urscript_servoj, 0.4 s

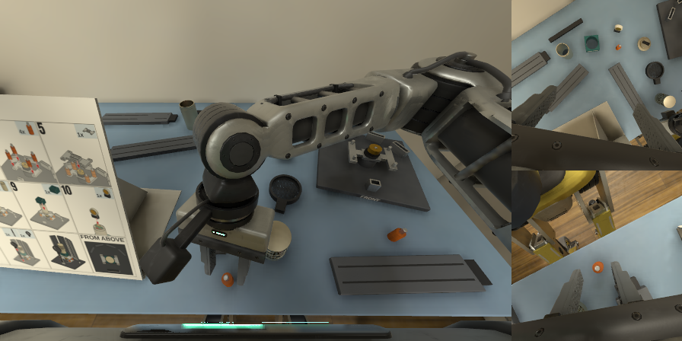R joints 90 8 -88 123 108 -78 -52, 169 46 65, -36 10 -93, 26 97 0, 41. L joints 135 38 -98 75 121 -102 -3, 464 197 361, 18 -18 -97, -71 -70 0, 110. Torso joints 296. Base. Head 0 50. Camera 117 0 365, 64 0 -77, 0 -100 0
servoj([1.5662, 0.1414, -1.5352, 2.1457, 1.8830, -1.3562, -0.9032]) # right
rq_move(159) # right
servoj([2.3534, 0.6626, -1.7170, 1.3087, 2.1165, -1.7861, -0.0547]) # left
rq_move(0) # left
set_torso([0.296])
set_base([0.000, 0.000, 0.0000])
set_head([0.0009, 0.8717])

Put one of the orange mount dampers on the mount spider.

servoj([1.5056, 0.1267, -1.6225, 2.1519, 1.7765, -1.3028, -0.8858]) # right
set_base([0.000, 0.000, 0.0001])
